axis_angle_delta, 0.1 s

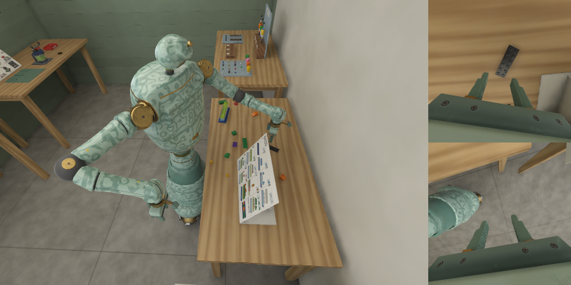R 283 -432 178, 0 -1 -100, 48 -88 1, 50. L 499 366 84, 0 -1 -100, 20 -98 1, 49. Base. Camera 711 -605 1087, -39 54 -74, 83 55 -3

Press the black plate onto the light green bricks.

right position: 0.0 0.0 0.0
left position: 2.0 -1.1 -3.0; rotation: 0.04 -0.05 -1.00 10.5
base: 0.0 0.0 0.0
